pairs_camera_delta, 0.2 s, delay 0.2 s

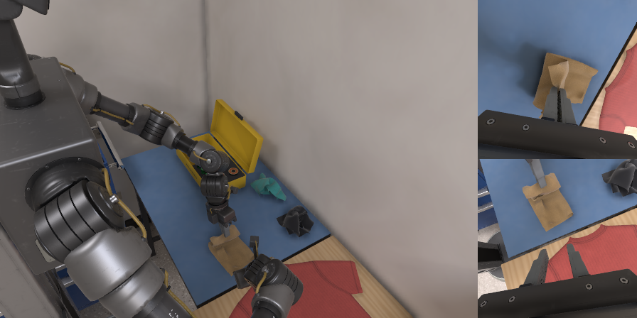R 32 342 1038, -13 30 94, 94 -26 21, 34. L -47 260 1227, 15 84 52, 62 33 -71, 3. Base. Camera 1072, 3 -76 -65

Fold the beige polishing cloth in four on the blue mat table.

R: position x=+0 y=+0 z=+0 | L: position x=+4 y=+4 z=-4 rotation rx=-0.5 ry=+0.2 rz=-0.4 grip=-3 | base forward=+0 left=+0 turn_left=+0.0
